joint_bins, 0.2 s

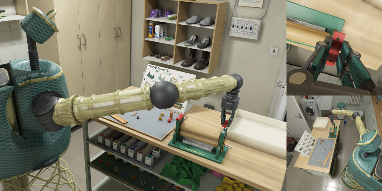R joints 116 41 52 61 -64 -83 -19, 924 -487 209, 0 -1 -100, 50 -87 1, 21. Torso joints 628. Base. Camera -106 -1324 908, 46 78 -41, 87 -49 4

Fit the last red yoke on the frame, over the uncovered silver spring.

130 132 127 133 127 129 129 27 128 128 128 128
